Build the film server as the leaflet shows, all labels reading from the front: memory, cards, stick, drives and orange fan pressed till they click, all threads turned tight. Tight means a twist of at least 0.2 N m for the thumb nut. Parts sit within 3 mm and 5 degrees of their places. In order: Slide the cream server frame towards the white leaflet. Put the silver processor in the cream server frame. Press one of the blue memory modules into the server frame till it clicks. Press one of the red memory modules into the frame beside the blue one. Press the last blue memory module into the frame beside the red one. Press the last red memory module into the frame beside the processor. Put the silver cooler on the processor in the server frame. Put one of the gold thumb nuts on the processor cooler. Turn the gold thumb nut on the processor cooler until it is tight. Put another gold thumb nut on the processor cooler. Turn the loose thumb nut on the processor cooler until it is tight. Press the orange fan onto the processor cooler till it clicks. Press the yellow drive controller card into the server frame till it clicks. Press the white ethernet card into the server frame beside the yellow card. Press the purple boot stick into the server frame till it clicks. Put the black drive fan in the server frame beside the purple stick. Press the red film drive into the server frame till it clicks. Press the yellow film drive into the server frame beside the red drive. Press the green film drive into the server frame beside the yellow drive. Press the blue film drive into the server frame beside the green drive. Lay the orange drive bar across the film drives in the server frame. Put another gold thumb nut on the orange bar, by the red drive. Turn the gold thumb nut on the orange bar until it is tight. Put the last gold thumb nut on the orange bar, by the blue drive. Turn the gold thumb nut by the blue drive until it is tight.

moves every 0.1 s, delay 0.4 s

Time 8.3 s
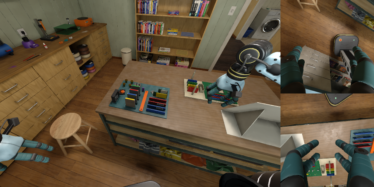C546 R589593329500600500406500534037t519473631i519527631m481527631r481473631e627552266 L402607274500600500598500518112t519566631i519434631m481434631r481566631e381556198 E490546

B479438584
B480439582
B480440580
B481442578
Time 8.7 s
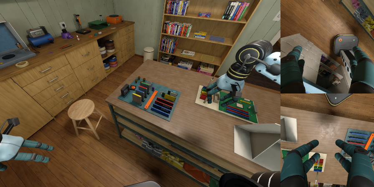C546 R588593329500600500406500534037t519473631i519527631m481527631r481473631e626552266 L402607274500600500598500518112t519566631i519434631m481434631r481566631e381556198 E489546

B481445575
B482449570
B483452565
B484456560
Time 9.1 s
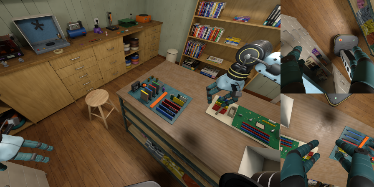C546 R588593329500600500406500534037t519473631i519527631m481527631r481473631e626552266 L402607274500600500598500518112t519566631i519434631m481434631r481566631e380556198 E489546

B486460554
B487465547
B489471540
B490476533
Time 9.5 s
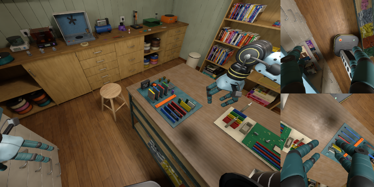C546 R588593329500600500406500534037t519473631i519527631m481527631r481473631e626552265 L402607274500600500598500518112t519566631i519434631m481434631r481566631e379556199 E489546

B493481526
B495487518
B497493510
hold
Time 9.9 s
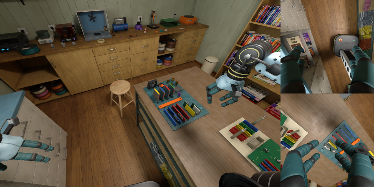C546 R588593329500600500406500534037t519473631i519527631m481527631r481473631e624552264 L402607274500600500598500518112t519566631i519434631m481434631r481566631e377556200 E489546

hold
hold
hold
hold
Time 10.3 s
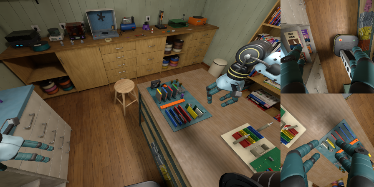C546 R588593329500600500406500534037t519473631i519527631m481527631r481473631e624552263 L402607274500600500598500518112t519566631i519434631m481434631r481566631e376556202 E489546

hold
hold
hold
E499500
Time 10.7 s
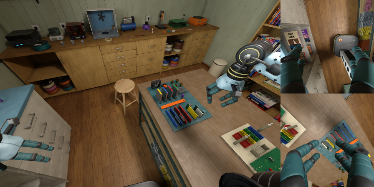C546 R589593329500600500406500534037t519473631i519527631m481527631r481473631e625552263 L402607274500600500598500518112t519566631i519434631m481434631r481566631e377556202 E490546

E484499
E456498
E422497
E393496
E378495
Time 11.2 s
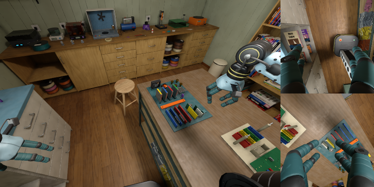C546 R587593330500600500406500533037t519473631i519527631m481527631r481473631e624552264 L401607273500600500598500519112t519566631i519434631m481434631r481566631e377556200 E489546

E379495
E398495
E432497
hold
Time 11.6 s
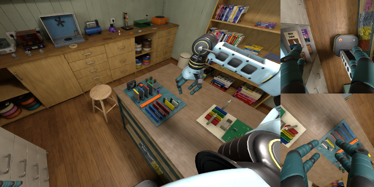C545 R542593355500600500400500494037t519473631i519527631m481527631r481473631e602553308 L392607231500600500583500555112t519566631i519434631m481434631r481566631e398556155 E466545

hold
hold
hold
hold
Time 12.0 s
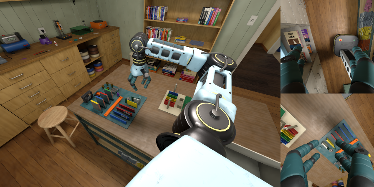C544 R496594361500600500408500460037t519473631i519527631m481527631r481473631e568553338 L398607193500600500559500581112t519566631i519434631m481434631r481566631e430556123 E446544

hold
R517506503500504500500
R535514507500508500500
R555523512500513500500
R567528514500516500500
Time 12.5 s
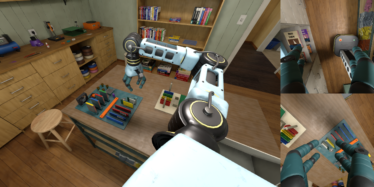C544 R494594361500600500409500459037t519473631i519527631m481527631r481473631e566553339 L399607192500600500558500582112t519566631i519434631m481434631r481566631e431556122 E445544

R574530516500518500500
R576531517500519500500e538504457
R576532517500519499500e532504459
R576532516500519499500e527505461
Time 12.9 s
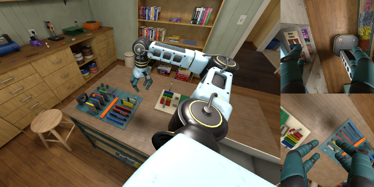C544 R509600364499600500405499470038t519473631i519527631m481527631r481473631e577554331 L399607192500600500558500582112t519566631i519434631m481434631r481566631e432556122 E445544

R576532516500519499500
R576532516501519499500
R576532517501519499500
R575533517501519499500e508505483
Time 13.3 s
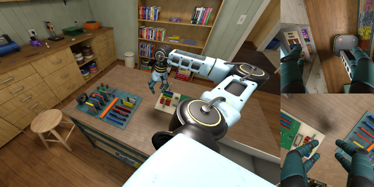C544 R534611371499600500400499492038t519473631i519527631m481527631r481473631e589556317 L399607192500600500558500582112t519566631i519434631m481434631r481566631e431556123 E445544

R573538516500518499500
R570544516500517499500
R567548515500517499500
R562550515501516499500e494514509
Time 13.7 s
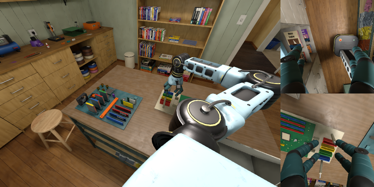C544 R559622376499600500401499514038t519473631i519527631m481527631r481473631e593556309 L399608192500600500558500582112t519566631i519434631m481434631r481566631e431557123 E445544

R548548511501512499500e492516513
R531542507501508499500e492516512
R515528504e493509510
Re496504506
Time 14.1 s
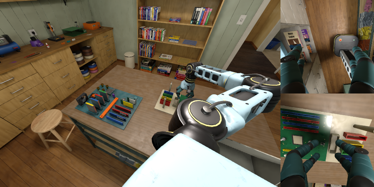C544 R582638381499600499406499533038t519473631i519527631m481527631r481473631e593560310 L399608192500600500558500582112t519566631i519434631m481434631r481566631e431557122 E445544

R501504501
R500500500501500499500
hold
hold
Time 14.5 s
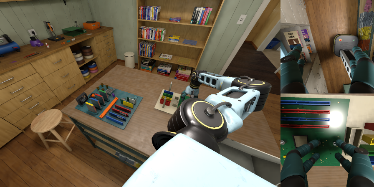C544 R590649383499600499408500540038t519473631i519527631m481527631r481473631e590564313 L399607192500600500558500582112t519566631i519434631m481434631r481566631e431556122 E445544

hold
hold
hold
R498500500
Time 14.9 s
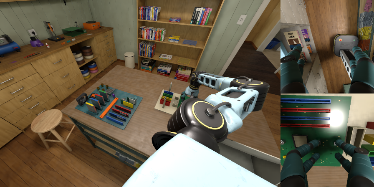C544 R590649383500600500408500540038t519473631i519527631m481527631r481473631e590564313 L399608192500600500558500582112t519566631i519434631m481434631r481566631e431556122 E445544

hold
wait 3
R500507498
R499514497
R499518497
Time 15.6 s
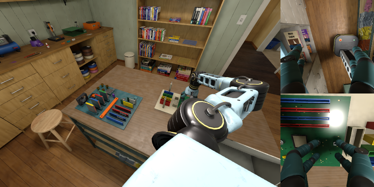C544 R590650383500600500408500540038t519473631i519527631m481527631r481473631e590564313 L399608192500600500558500582112t519566631i519434631m481434631r481566631e431556122 E445544

R499517498
R498512496
R497507493
R496502490
R495500488
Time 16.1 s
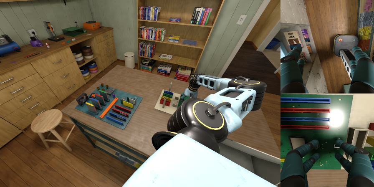C544 R590654383500600500408500540038t519473631i519527631m481527631r481473631e589565315 L399608192500600500558500582112t519566631i519434631m481434631r481566631e431556122 E445544

R493499483e508499486
R490499476499501501500
R487499469
R486499466
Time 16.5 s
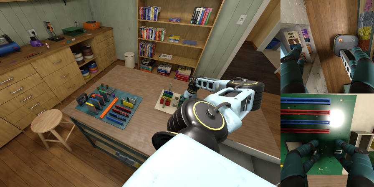C544 R589657381500600501408500540038t519473631i519527631m481527631r481473631e590565313 L399608192500600500558500582112t519566631i519434631m481434631r481566631e431556122 E445544

R489499472
R493500482
R498500493
R500500498
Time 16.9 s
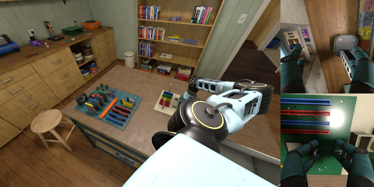C544 R586657375500600501408500539038t519473631i519527631m481526631r481473631e592563306 L398607191500600500558500582112t519566631i519434631m481434631r481566631e431556121 E445544

R501500500m500501499
hold
Rr500498500
hold
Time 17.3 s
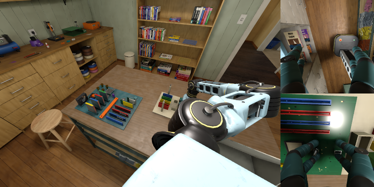C544 R584657372500600500408500540038t519473631i519527631m481527631r481474631e593563306 L398608191500600500558500582112t519566631i519434631m481434631r481566631e431556122 E445544

hold
Rm500499501
R500499500r500501500
R500498501r500501500
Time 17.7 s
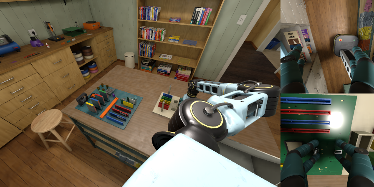C544 R585657373500600500408500540038t519473631i519527631m481527631r481473631e593563307 L399608192500600500558500582112t519566631i519434631m481434631r481566631e431556123 E445544

R499490502
R498476502e504495492
R485469504501497501500
R463472508502493501500
R441481513503489501500t500504499i500493498m500493498r500506499
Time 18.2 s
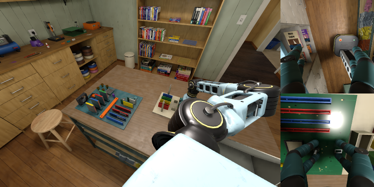C544 R585656373500600500408500540038t519473631i519527631m481527631r481473631e593563307 L399608192500600500558500582112t519566631i519434631m481434631r481566631e431556122 E445544

R428488517504488501500t500516495i500475491m500475491r500524492e488499525
R424492518504487501500t500507498i500489497m500489497r500510497e484502530
R423492518504487501500t500497502i500506502m500506502r500495502e480501534
R423492517504486501500r500488504e476499537
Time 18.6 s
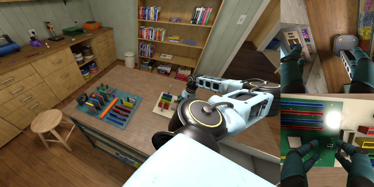C544 R575647376499600502406498534036t519474631i519526631m481525631r481474631e593560308 L399607192500600500558500582112t519566631i519434631m481434631r481566631e431557123 E445544

R423492517505486501500t500495502i500510503m500510503e473498537
R423493517505486501500e467497540
R422493517505487501500e462495540
R422493518505487500500e456495539
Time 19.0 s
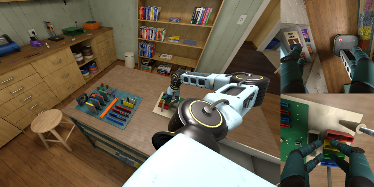C544 R550644382498600506402497520026t519478631i519520630m481520630r481480630e588560319 L399608192500600500558500582112t519566631i519434631m481434631r481566631e431556122 E445544

R423492518505487500500
R423493518505486500500
R424495517505486500500
R423497517505486500500
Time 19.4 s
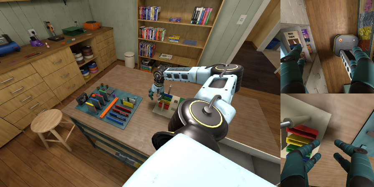C544 R523642388496599511400496504032t519476631i519524631m481524631r481476631e575558332 L399607192500600500558500582112t519566631i519434631m481434631r481566631e431556122 E445544

R423500517505487500500
R424505517506487500500
R425511517506487500500e424506511
R436518514505489500500
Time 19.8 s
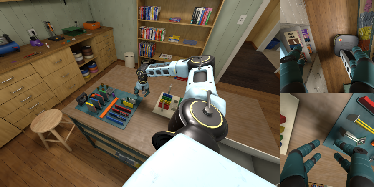C544 R498640395495599515401497488032t519476631i519524631m481524631r481476631e556556344 L399607192500600500558500582112t519566631i519434631m481434631r481566631e431556122 E445544

R454525510504492500500
R474525505503495500500
R490517502
hold
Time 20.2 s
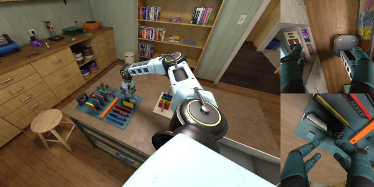C544 R473644401494598519404499473032t519476631i519524631m481524631r481476631e532558348 L399607192500600500558500582112t519566631i519434631m481434631r481566631e432556122 E445544

hold
hold
hold
hold
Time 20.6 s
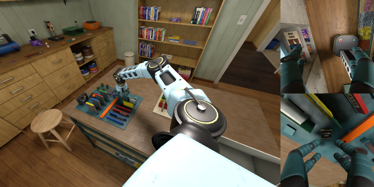C544 R466650402493597521405500469032t519476631i519524631m481524631r481476631e523562347 L399608191500600500558500582112t519566631i519434631m481434631r481566631e432556122 E445544

hold
R502499500
R503499500
hold
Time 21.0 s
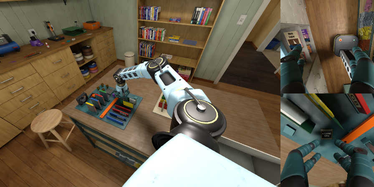C544 R466650402493597522405500469032t519476631i519524631m481524631r481476631e523562347 L399608192500600500558500582112t519566631i519434631m481434631r481566631e432556122 E445544

hold
R501499499
hold
hold
R501506499
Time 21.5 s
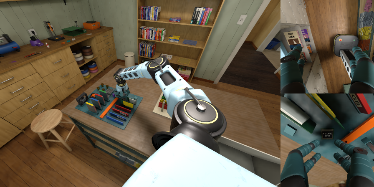C544 R467650403493597522405500469032t519476631i519524631m481524631r481476631e524562347 L399608191500600500558500582112t519566631i519434631m481434631r481566631e432557122 E445544

R500513498
R500519498
R500519498
R501514498
R501507499
hold
Rt500506500i500494500m500494500r500506500
